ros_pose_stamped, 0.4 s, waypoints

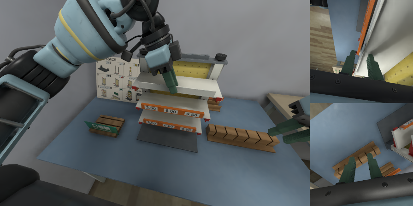R 432 -294 262, 14 16 -98, 29 94 20, 28. L 490 16 341, 0 -41 -91, 100 -1 1, 28. Base. Head 12 43. Camera 218 17 522, 71 15 -69, 21 -98 0
right_pose: {position: {x: 0.4324, y: -0.2945, z: 0.2615}, orientation: {x: 0.152, y: 0.982, z: 0.092, w: 0.059}}
right_gripper: {position: 0.0279}
left_pose: {position: {x: 0.4897, y: 0.0161, z: 0.3415}, orientation: {x: 0.695, y: 0.687, z: -0.148, w: 0.151}}
left_gripper: {position: 0.0276}
base: {forward: 0.0000, left: 0.0000, turn_left: 0.000}
head: {pan: 0.210, tilt: 0.759}

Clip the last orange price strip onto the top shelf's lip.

right_pose: {position: {x: 0.4457, y: -0.3312, z: 0.2360}, orientation: {x: 0.272, y: 0.960, z: 0.061, w: 0.028}}
left_pose: {position: {x: 0.4726, y: 0.0663, z: 0.3957}, orientation: {x: 0.692, y: 0.688, z: -0.162, w: 0.145}}
